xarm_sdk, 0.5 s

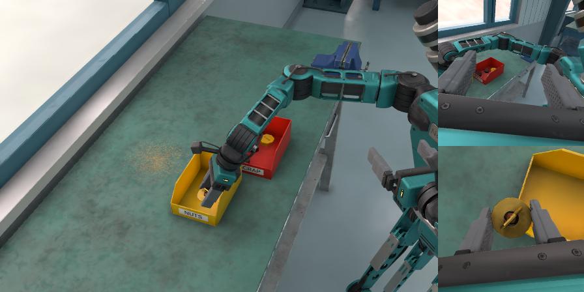R 642 -249 120, 44 -13 -89, -30 -95 -1, 53. L 367 105 462, -17 -98 -7, -98 18 -3, 94. Camera 955 684 1161, -27 -70 -66, -92 38 -3
right.set_servo_cartesian([642.0, -248.9, 119.8, -179.6, -27.1, -17.5])
right.set_gripper_position(476)
left.set_servo_cartesian([367.5, 105.4, 462.3, -154.7, -85.6, -125.4])
left.set_gripper_position(850)

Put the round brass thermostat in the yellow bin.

right.set_servo_cartesian([632.8, -339.6, 120.1, -179.7, -26.9, -39.0])
right.set_gripper_position(386)
left.set_servo_cartesian([367.9, 105.4, 462.1, -156.0, -85.7, -124.1])
